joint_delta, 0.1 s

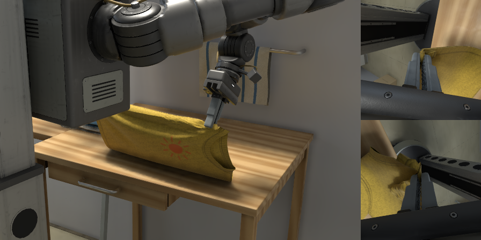R joints 112 42 -119 130 -73 37 83, 300 -288 181, -55 0 -84, -84 0 55, 5. L joints 101 15 -101 123 -66 36 111, 294 86 182, -54 0 -84, 84 0 -54, 5. Torso joints 690. Base. Camera -611 -807 524, 79 53 -31, 56 -83 3

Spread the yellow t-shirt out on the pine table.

R499498499493498501494495 L501499498495498502494501
